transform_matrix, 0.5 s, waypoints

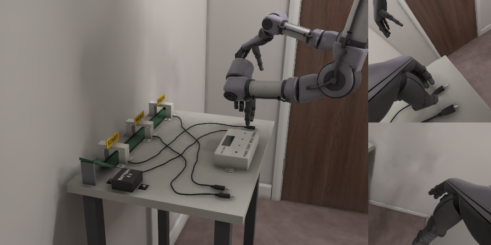R 584 -215 134, 0 0 -100, 100 0 0, 96, tips 15 -12 123, 26 105 124, 5 106 125, -16 106 122, -40 102 103. L 402 127 36, -4 -1 -100, -33 94 0, 23, tips 15 -28 124, 22 -66 126, 5 -66 125, -11 -40 66, -27 -37 59. Base. Camera -185 1342 556, 54 -76 -37, -81 -58 0
right matrix: 0.000 1.000 0.000 0.584 1.000 0.000 0.000 -0.215 0.000 0.000 -1.000 0.134; gripper: 0.096; thumb: 0.015 -0.012 0.123; index: 0.026 0.105 0.124; middle: 0.005 0.106 0.125; ring: -0.016 0.106 0.122; little: -0.040 0.102 0.103
left matrix: -0.944 -0.327 -0.042 0.402 -0.327 0.945 -0.012 0.127 0.044 0.002 -0.999 0.036; gripper: 0.023; thumb: 0.015 -0.028 0.124; index: 0.022 -0.066 0.126; middle: 0.005 -0.066 0.125; ring: -0.011 -0.040 0.066; little: -0.027 -0.037 0.059
base: 0.000 0.000 0.000

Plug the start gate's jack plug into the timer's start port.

right matrix: 0.000 1.000 -0.001 0.584 1.000 0.000 0.001 -0.215 0.001 -0.001 -1.000 0.133
left matrix: -0.950 -0.309 -0.044 0.400 -0.309 0.951 -0.011 0.127 0.045 0.003 -0.999 0.014; thumb: 0.015 -0.027 0.125; little: -0.027 -0.037 0.060
